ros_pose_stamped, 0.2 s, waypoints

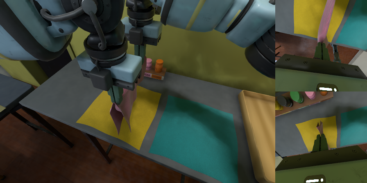R 574 -30 169, -1 0 -100, -40 -91 0, 2. L 415 38 168, 0 1 -100, -40 -91 -1, 2. Base. Head -3 49. Camera 220 -5 415, 66 -3 -75, -5 -100 0
right_pose: {position: {x: 0.5740, y: -0.0298, z: 0.1694}, orientation: {x: -0.978, y: 0.207, z: 0.005, w: 0.001}}
right_gripper: {position: 0.0019}
left_pose: {position: {x: 0.4154, y: 0.0385, z: 0.1683}, orientation: {x: -0.979, y: 0.206, z: 0.003, w: 0.005}}
left_gripper: {position: 0.0018}
base: {forward: 0.0000, left: 0.0000, turn_left: 0.000}
head: {pan: -0.049, tilt: 0.851}

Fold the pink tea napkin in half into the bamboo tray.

right_pose: {position: {x: 0.5748, y: -0.0293, z: 0.1693}, orientation: {x: -0.978, y: 0.207, z: 0.005, w: 0.001}}
right_gripper: {position: 0.0000}
left_pose: {position: {x: 0.4156, y: 0.0393, z: 0.1681}, orientation: {x: -0.979, y: 0.206, z: 0.004, w: 0.004}}
left_gripper: {position: 0.0013}
base: {forward: -0.0156, left: -0.0337, turn_left: -0.002}
